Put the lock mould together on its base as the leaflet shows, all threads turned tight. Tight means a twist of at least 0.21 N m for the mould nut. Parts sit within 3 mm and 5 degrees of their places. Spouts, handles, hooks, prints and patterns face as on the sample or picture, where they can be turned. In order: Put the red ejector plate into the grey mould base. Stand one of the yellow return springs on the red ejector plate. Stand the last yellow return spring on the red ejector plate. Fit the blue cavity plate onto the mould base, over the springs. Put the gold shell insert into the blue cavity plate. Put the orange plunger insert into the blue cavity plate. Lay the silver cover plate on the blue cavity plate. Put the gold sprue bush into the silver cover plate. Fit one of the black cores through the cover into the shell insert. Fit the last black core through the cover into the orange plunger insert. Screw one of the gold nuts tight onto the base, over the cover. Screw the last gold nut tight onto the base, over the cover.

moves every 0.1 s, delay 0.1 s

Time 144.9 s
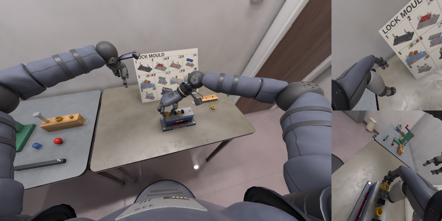C551 R503616337491600499401491491019t514529624i525562626m506564625r490541557l479540552e601559307 L445595379500600500523500403067t515494624i524412625m507412625r490460566l478461560e394548296

R500500500500529500500t504516495i497491497l500501499
R500500499500527500500r500501499e504490497
R500500499500526500500r500501499e505511497 Le500500500
R500500499499530500500t504517495i498490497r500502499e504528497 Le500501500
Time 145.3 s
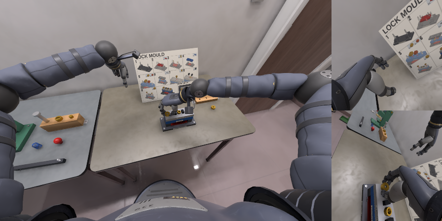C551 R503616337492600504406491534019t514529624i524562626m506564625r490542556l478542551e604550305 L445594379500600500523500403067t515494624i524412625m507412625r490460566l478461560e394548296

R500500499500536500500t505519494i498489496m500491496
R500500500500539500500t505521493i497487496m500489496
R500500500500540500500t505522492m499489495
R500500500501541500500
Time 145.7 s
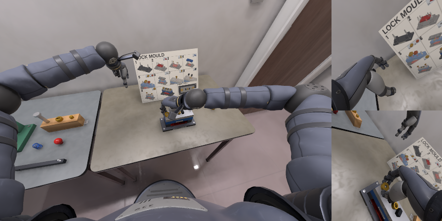C551 R503617337494600507434491575018t514530624i525562626m506564625r490543556l478542551e602561306 L445595379500600500523500403067t515494624i524412625m507412625r490460566l478461560e394549296

R500500500501541500500i497486495e464513518
R500499501500531499500t505518495i497488496m500491497
R500499501500515499500t506520493i497487495m501490496
Rt507522493
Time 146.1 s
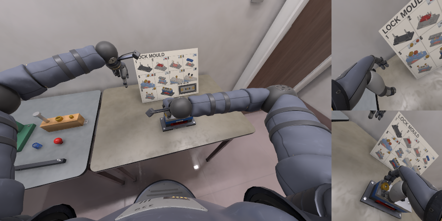C551 R503616337498599510483490598018t513530624i524562626m505564625r490543556l478542551e589566312 L445595379500600500523500403067t515494624i524412625m507412625r490460566l478461560e394549296

hold
hold
hold
R501499501500517500500t509523492
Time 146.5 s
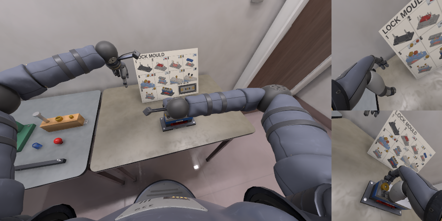C551 R502616337499599510487490599018t513530624i524562625m506564625r490543556l478542551e588567313 L445594379500600500523500403067t515494624i524412625m507412625r490460566l478461560e394549296

R501499501500534500500e464510511
R500500500500540500500e456500513
R500500500500540499500e455485513
R501500500500540499500e458476511
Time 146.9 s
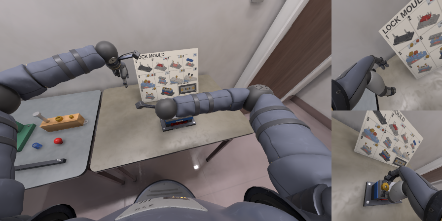C551 R502616337502600510526490596018t513530624i524561625m507564625r490543556l478542551e576568317 L445595379500600500523500403067t515494624i524412625m507412625r490460566l478461560e394549296

R502499500500537500500e464470508
R500499501500524500500t512523492i497486496m499490496e476480504 Le500498500
hold
Rt516523492
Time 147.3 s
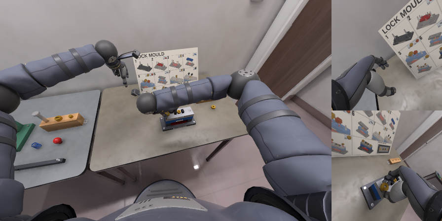C551 R503616337507599507568490573018t509530624i524562625m507563625r490543556l478542551e561558320 L445594378500600500523500403067t515494624i524412625m507412625r490460566l478461560e394548296

hold
Rt517524492i497486495
hold
Rt513518495i498489496m500495498
R499499501t504506499i499496499m500498499e498496500
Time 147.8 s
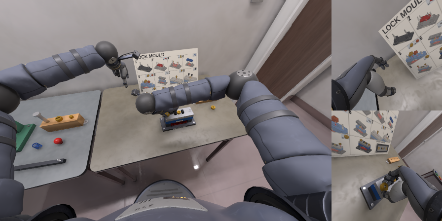C551 R503616337508599507569490572017t510529624i524562626m506561624r490543556l478542551e560558320 L445594379500600500523500403067t515494624i524412625m507412625r490460566l478461560e394548296

Rt500499500i500501500m500501500e498491501
R499498501t500498500i499503500m500502500 Le500500500
Rt501498500i500504500m500504500
R499498500498500502500t501497500i500504500m500504500e502490500 Le500496500
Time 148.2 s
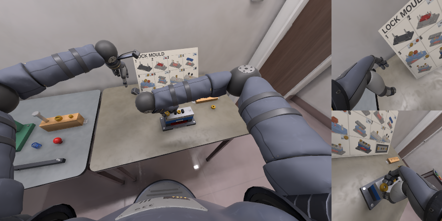C551 R503615337507599507569490571023t509526624i524564626m506563625r490543556l478542551e560555320 L445594379500600500523500403067t515494624i524412625m507412625r490460566l478461560e394549296

R500499500496500504500t504496500i500506500m500506500r500498504l500499504e506490500 Le500501500
R501497501495500505500t504498500l500499503e509490499 Le500499500
R501497500495497505500t504499500i500502499r500498507l501498506e511489499
R500498500496484503500t503501500r500499504l500500503e513477497
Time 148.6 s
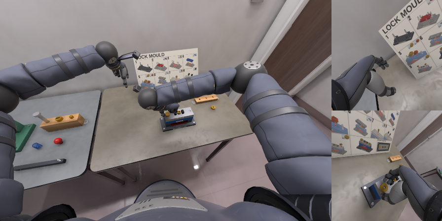C551 R503615337502600502569498572032t513523624i524570626m506569625r490541559l478541554e562551320 L445595378500600500523500403067t515494624i524412625m507412625r490460566l478461560e394548296

R500499500499471501500r500500504l500500503
R500499499500465500500r500500502l500500502e525486495
R500499499500464500500r500500502e529494494
R501500500500464500500r500500502
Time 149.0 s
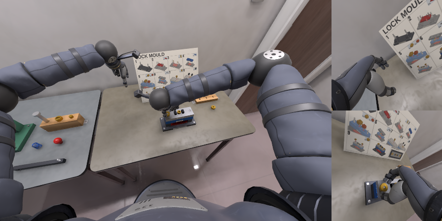C551 R503614337500600500533500595031t515524624i524570625m506570625r490541564l478540558e570543319 L445594379500600500523500403067t515494624i524412625m507412625r490460566l478461560e394548296

R501501500500464500500l500500501
R500500500500464500500r500499501
R500500499500467500500
R501501500503480501500l501499501e519500493
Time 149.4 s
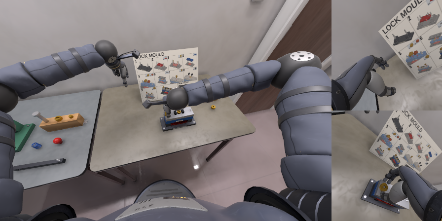C551 R503614337501600500479500598031t515524624i524570625m506570625r490540566l478540559e584542315 L445594379500600500523500403067t515494624i524412625m507412625r490460566l478461560e394547296

R501503499505493502500
R500505499506499503500
R500505499506501503500
hold
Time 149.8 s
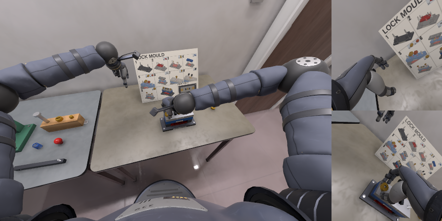C551 R503616337497600507467492594031t515524624i524570625m506570625r490540566l479539560e590545313 L445595379500600500523500403067t515494624i524412625m507412625r490460566l478461560e394548296

hold
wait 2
Rt500505500i500496500m500496500
R499500499
Ri499496500
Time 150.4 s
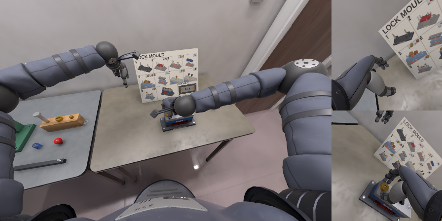C551 R503616337497600509468490594029t515525624i524569625m506569625r490540566l479539560e590546313 L445595379500600500523500403067t515494624i524412625m507412625r490460566l478461560e394548296

Rt500499500i499496500m500496500
Ri500496500m500496501
Ri500496500
Rt501507499i500498499m500499499
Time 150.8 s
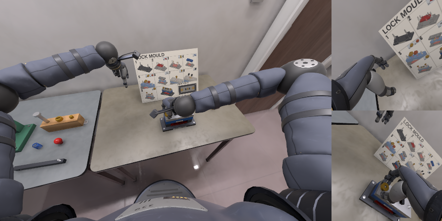C551 R503616337497600509468490594024t514525624i524564625m506564626r490540566l479539560e590546313 L445595379500600500523500403067t515494624i524412625m507412625r490460566l478461560e394548296

Rt502519495i499493497m500494496r500501498l500501498
Rt503529490i498488495m499489494r500500497l501500497
Rt504530489i498486495m499487494r500500497l501500497
Ri498485495m499486494r500500497l501500498
Rt504521493i498489497m500490496r500500497l500500498
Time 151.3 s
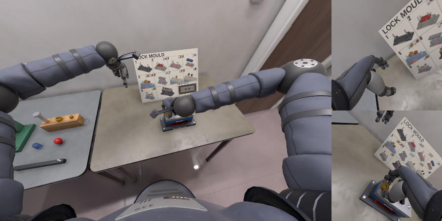C551 R503617337497600509468490594019t513530624i524563625m505563624r490540563l479539557e590546313 L445595379500600500523500403067t515494624i524412625m507412625r490460566l478461560e394548296

R499499500t504519494m500491497r500500497l500500498
Ri498490497r500500497l500500498
Rr500500497l500501498
R498499500t504523492i498488496m500490496l500501498
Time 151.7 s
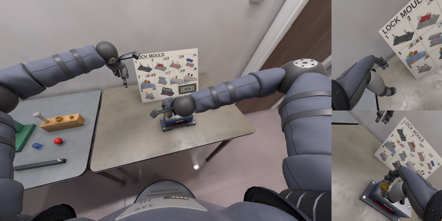C551 R502617337497600509468490594019t513529624i524563625m505563625r491540560l479539554e590546313 L445595379500600500523500403067t515494624i524412625m507412625r490460566l478461560e394548296

R498500500500513500500t505526491i498486496m500488495r499501498l500501498
R498500500500536500500t505529489i498485495m500487494e461505515
R498500501500552500500l500501499
R499500502500557499500t507528489i497487495m500485493r500501499l500501499e439509514
